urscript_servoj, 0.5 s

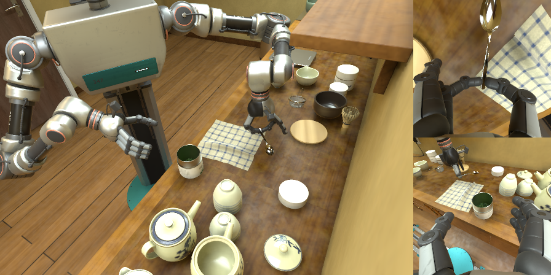R joints 25 30 -35 135 -126 65 -92, 403 18 1026, 36 81 -46, 91 -41 0, 109, tips 0 -64 145, 23 63 147, 0 63 147, -23 63 147. L joints 29 75 -36 116 -109 86 -68, 430 409 904, 12 3 -99, -21 -98 -5, 3, tips 0 14 129, 23 -79 145, 0 -7 131, -23 -84 143. Torso joints 715. Base. Camera 1054 9 1575, -70 21 -68, 36 93 -9
servoj([0.4388, 0.5294, -0.6175, 2.3533, -2.2065, 1.1286, -1.6056]) # right
rq_move(34) # right
set_thumb([0.000, -0.064, 0.145]) # right
set_index([0.023, 0.063, 0.147]) # right
set_middle([0.000, 0.063, 0.147]) # right
set_ring([-0.023, 0.063, 0.147]) # right
servoj([0.5095, 1.3061, -0.6245, 2.0232, -1.9108, 1.5025, -1.1853]) # left
rq_move(250) # left
set_thumb([0.000, 0.014, 0.129]) # left
set_index([0.023, -0.079, 0.145]) # left
set_middle([0.000, -0.007, 0.131]) # left
set_ring([-0.023, -0.084, 0.143]) # left
set_torso([0.715])
set_base([0.000, 0.000, 0.0000])

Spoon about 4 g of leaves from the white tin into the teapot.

servoj([0.2796, 0.5263, -0.7491, 2.1261, -2.2224, 0.6987, -1.8767]) # right
rq_move(33) # right
set_thumb([0.000, -0.065, 0.145]) # right
servoj([0.5089, 1.3062, -0.6246, 2.0222, -1.9109, 1.5009, -1.1862]) # left
rq_move(255) # left
set_thumb([0.000, 0.010, 0.127]) # left
set_middle([0.000, -0.002, 0.127]) # left
set_ring([-0.023, -0.089, 0.140]) # left
set_base([0.000, 0.000, -0.0003])
